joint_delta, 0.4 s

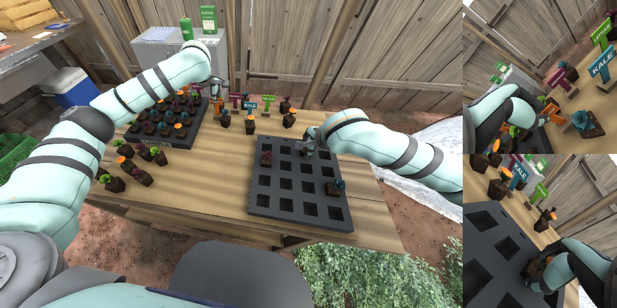R joints 62 56 -50 124 79 -111 107, 492 -162 59, -2 -4 -100, 100 0 -2, 31, tips 13 16 104, 18 59 105, 3 59 105. L joints 75 48 -49 87 78 -95 79, 641 171 108, -1 0 -100, -100 -2 1, 0, tips 13 -34 104, 18 -45 105, 4 -46 105. Torso joints 215. Base. Head 10 46. Camera 155 14 466, 56 12 -82, 17 -98 -3

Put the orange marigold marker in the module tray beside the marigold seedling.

R515506504504524489507510t500494500i500508500m500507500 L568507512493579428520500t501485494i499508497m500504498 B500500500 E499500
